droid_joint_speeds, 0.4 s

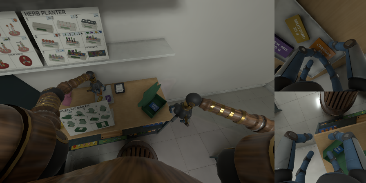R joints 80 73 -119 137 57 -84 18, 408 -301 212, 0 0 -100, 71 71 0, 80, tips 0 -50 179, 50 0 179, 0 50 179, -50 0 179. L joints 53 63 -103 53 75 -65 -61, 723 531 29, 0 0 -100, -38 93 0, 85, tips 0 52 179, 8 0 164, 0 -52 179, -7 0 164. Torso joints 613. Base. Head 5 55. Camera 109 6 966, 57 5 -82, 9 -100 0

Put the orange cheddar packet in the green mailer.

[0.00, 0.00, 0.00, 0.00, 0.00, 0.00, 0.00, 0.59, 0.000, 0.000, 0.000, 0.000, 0.000, 0.000, 0.000, 0.000, 0.000, 0.000, 0.000, 0.000, -0.02, -0.02, 0.01, -0.04, 0.00, 0.01, -0.02, 0.57, 0.000, 0.000, 0.000, 0.000, 0.000, 0.000, 0.000, 0.000, 0.000, 0.000, 0.000, 0.000, 0.000, 0.000, 0.000, 0.000, 0.00, 0.00]
